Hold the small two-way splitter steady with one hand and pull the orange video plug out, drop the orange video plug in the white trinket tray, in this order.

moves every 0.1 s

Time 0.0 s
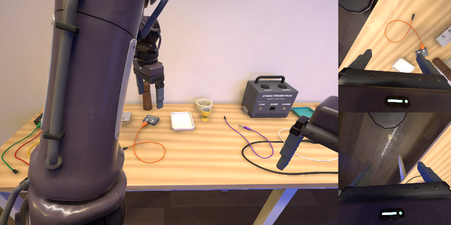C534 R557560286500600500440500580110e569495211 L484574379500600500440500580110e490489297

R500500498 L500499498
L499502502501499499500
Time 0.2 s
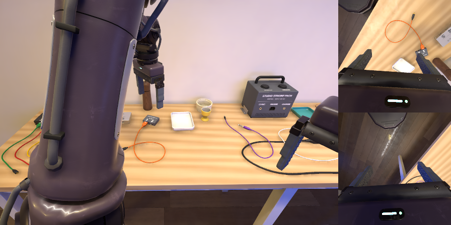C534 R557560286500600500440500580110e569495211 L484574380500600500440500580110e490489298

L498507508504497498497
L496516516507495497500
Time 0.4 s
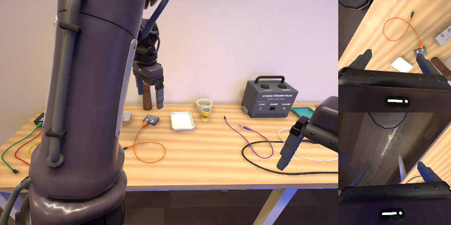C534 R557560286500600500440500580110e569495211 L483577383502600504438498578110e490489299

L495524524510492496494
L494528529511490494500
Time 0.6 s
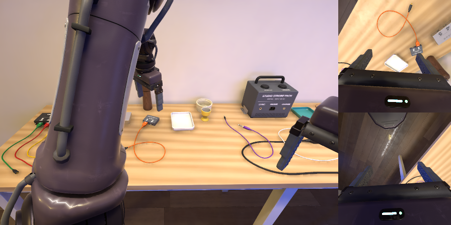C534 R557560286500600500440500580110e569495212 L482583389505599512432495573104e490490302

L494529530512490493495
L494528530512490493500
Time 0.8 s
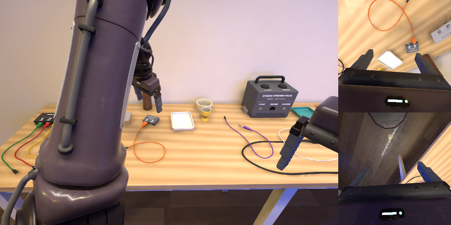C534 R557560286500600500440500580110e569495211 L480590396509597521427493567102e489492307

R499499498 L493528530512490492497
L494528531512491492500
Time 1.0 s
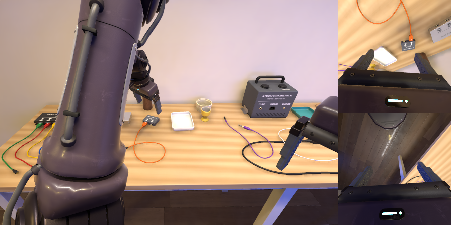C534 R556560286500600500440500580110e569495211 L479596403513595530421492561099e487494312

L494528531512491492500
L493528531512490491500
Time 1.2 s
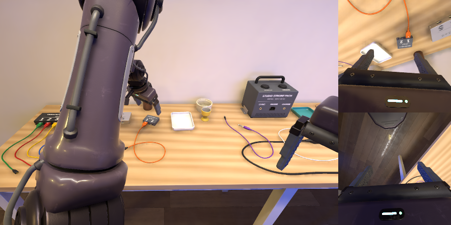C534 R556560286500600500440500580110e569495211 L478603410516591539417492555099e484497318

L494528530512491490495
L494527530511492490500
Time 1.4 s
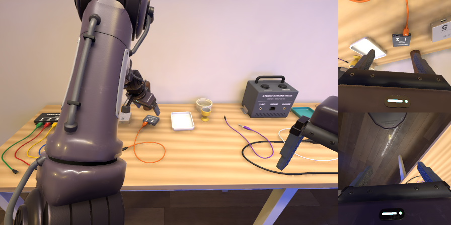C534 R557560286500600500440500580110e569495211 L476610417520586547413494548094e480501324

L494526530511492490500
L494521525509493491500
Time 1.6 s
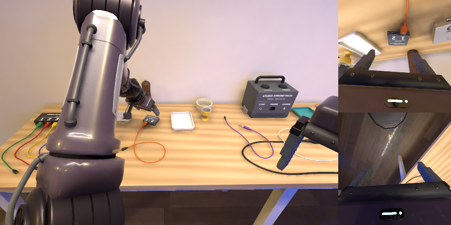C534 R557560286500600500440500580110e569495211 L475616423523581555410497543094e476506330

L496515517507495493500
L498507509504497496500
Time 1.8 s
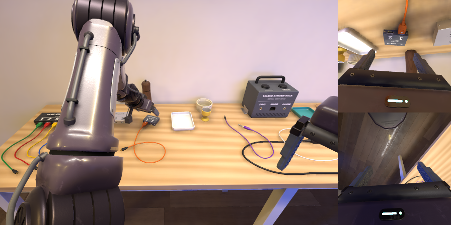C534 R557560286500600500440500580110e570495211 L474619427525577558408500540094e472510333

hold
hold
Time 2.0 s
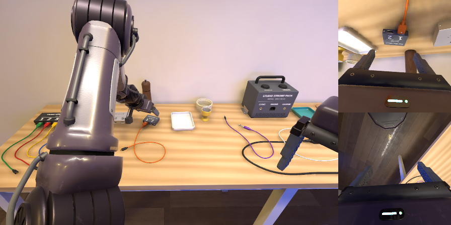C534 R557560286500600500440500580110e569495211 L474619427525577559408500539094e471511334

hold
hold
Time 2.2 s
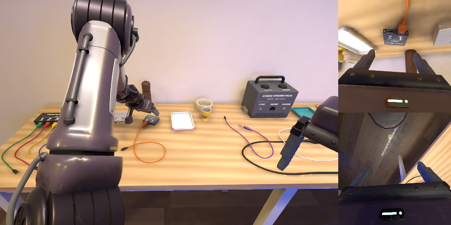C534 R557560286500600500440500580110e569495211 L474619427525577559408500539094e471511334

hold
hold
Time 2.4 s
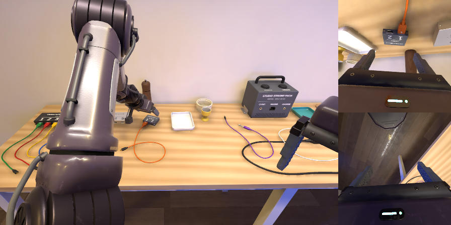C534 R557560286500600500440500580110e569495211 L474619427525577559408500539094e471511334

L500498498
L500498497
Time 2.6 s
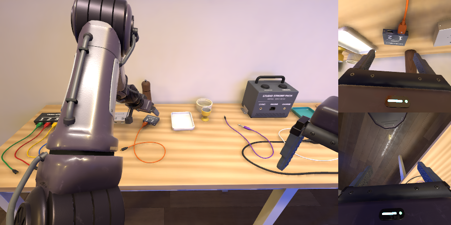C534 R557560286500600500440500580110e569495211 L474619427525577559408500539094e471511334

hold
hold
L500499499
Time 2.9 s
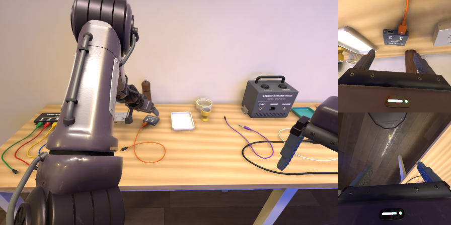C534 R557560286500600500440500580110e569495211 L474619427525577559408500539094e471511334

L500503500
L501508501
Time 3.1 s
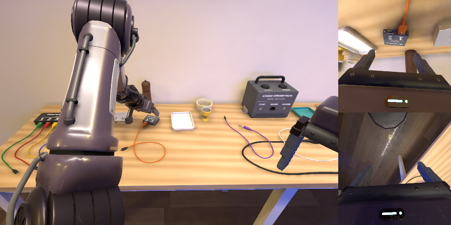C534 R557560286500600500440500580110e569495211 L474619427525577559408500539094e471511335

L502516503
L502521505
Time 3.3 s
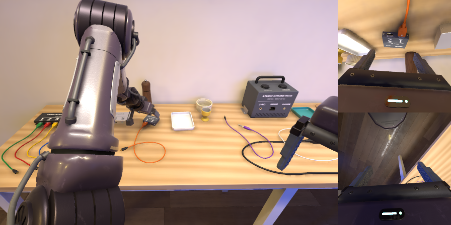C534 R557560286500600500440500580110e569495211 L475623428525577559408500539094e471514337

L502523505501499500500
L503522505
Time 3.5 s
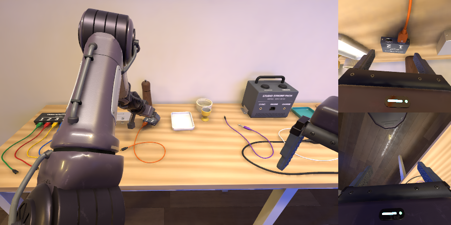C534 R557560286500600500440500580110e569495211 L475628430525577559408500539094e471518339

L502517503
L501510501
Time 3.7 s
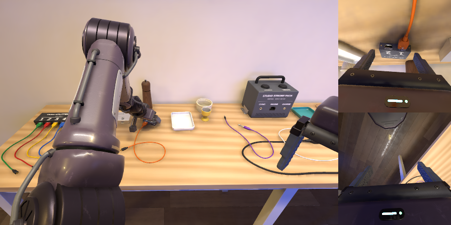C534 R557560286500600500440500580110e569495211 L476633431525576560408500538094e470521341

L501504500
L500500499
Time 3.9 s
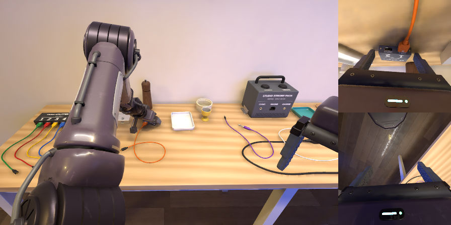C534 R557560286500600500440500580110e569495211 L476634431525576560408500539094e470523342

hold
L499498498500500500460
L499499498500500500460
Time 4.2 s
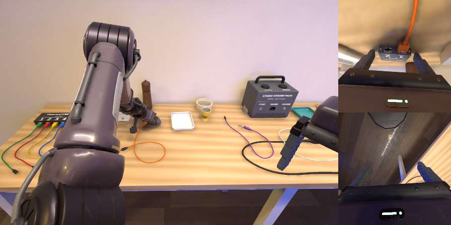C534 R557560286500600500440500580110e569495211 L476634431525576560408500538094e470523342

L500499499500500500460
hold
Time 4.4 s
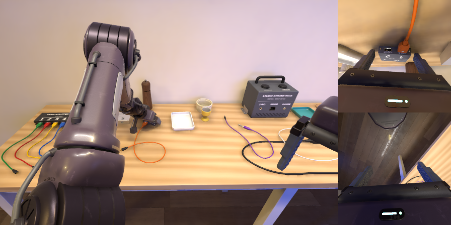C534 R557560286500600500440500580110e569495211 L476634431525576560408500538090e470523342

hold
L500498498500500500460
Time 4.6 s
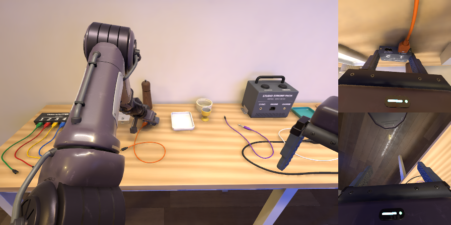C534 R557560286500600500440500580110e569495211 L476634431525577559408500538069e470523342

L499498498500500500460
L499498499501500500490
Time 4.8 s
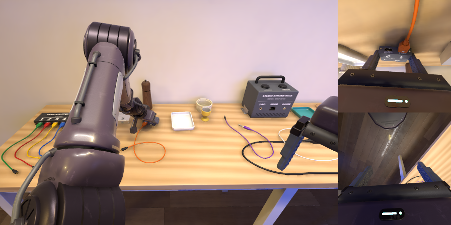C534 R557560286500600500440500580110e569495211 L476634431525577559408500538069e470523342

L500498499501500500490
L500498498500500500490
hold
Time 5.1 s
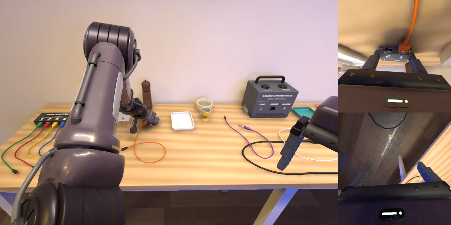C534 R557560286500600500440500580110e569495211 L476634431525576560408500538069e470523342

hold
hold
L500499499
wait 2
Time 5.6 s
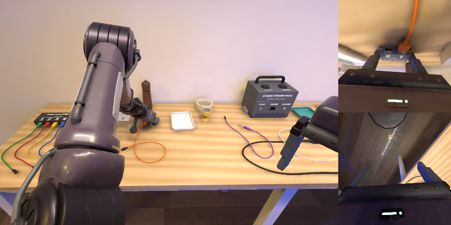C534 R557560286500600500440500580110e569495211 L476634431525576560408500538069e470523342

R499503501501497501500 L500491498499502501500
R497508506502494502500 L501483497498505502500
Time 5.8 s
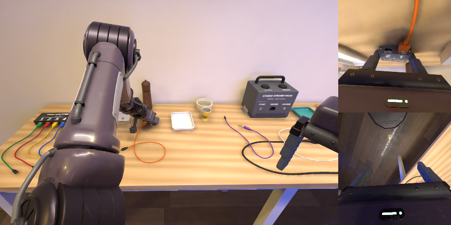C534 R557560287499600500439499579110e570495211 L476633431525577559408499539069e470522341

R495514510504490504500e509507505 L503475494497510504500
R494518514505486505497e510507504 L505472490496513506500
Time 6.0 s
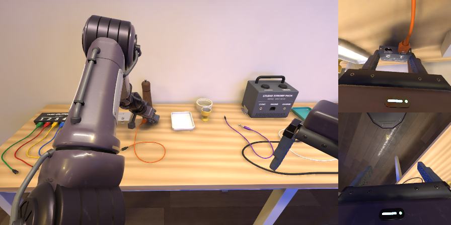C534 R555563289496600502433496574110e572496211 L477628430527579555411498546069e471519339

R494520516506484505500e512510507 L510478483496515506500
R493520517507484505496e514513509 L514488477496516506500
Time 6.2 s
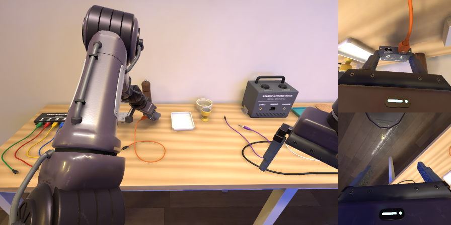C534 R554568293492600506425490565110e575498213 L479623427529582549417495556069e474515337

R493520518507485505500 L516496474495516506500
R493520518507485505500 L517499473495516505500
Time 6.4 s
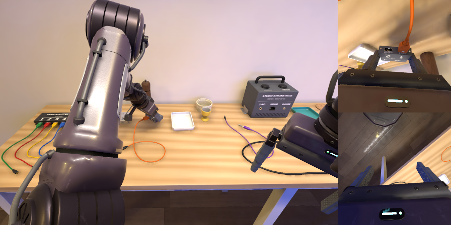C534 R552573298487599509418484555106e578502214 L482622422530585543425494566069e477513336

R492520518508484504500 L517500471495517504500
R492520517508484503500 L517500471496517503500
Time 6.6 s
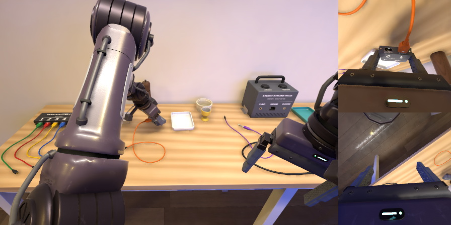C534 R551577302483598513413479543106e581505216 L486623415533588535435494575069e479512334

R493520516508485503500 L517500471496517502500
R493520517509485504497 L517500471496517502500
